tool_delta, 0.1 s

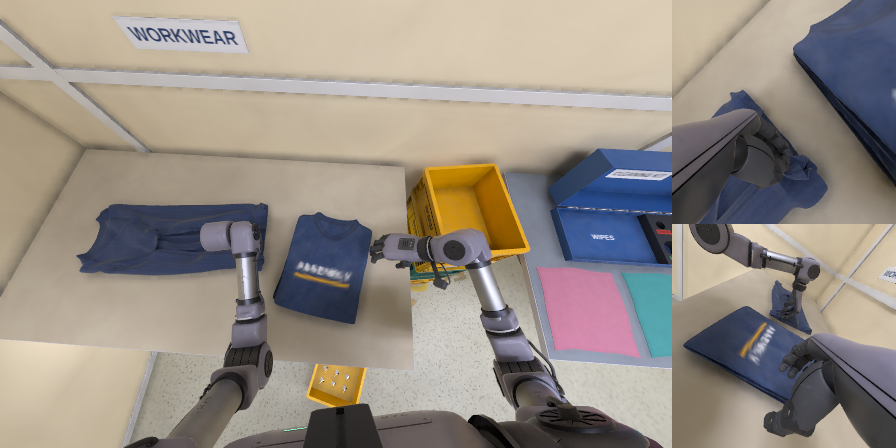R 153 668 138, -10 99 -6, -95 -7 30, 58, tips 14 10 124, 24 83 126, 5 83 125, -14 83 122, -36 83 110. L -281 767 186, -7 90 -43, -14 -43 -89, 0, tips 16 -53 118, 22 -62 126, 5 -60 125, -12 -56 121, -30 -57 110. Base. Camera 802, 0 93 36, 100 0 0

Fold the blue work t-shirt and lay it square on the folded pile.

R500500500500500500499t500500500i500500500m500500500r500500500l500500500 L500497499504500500501t500516505i500503499m500500499r499494500l498495500
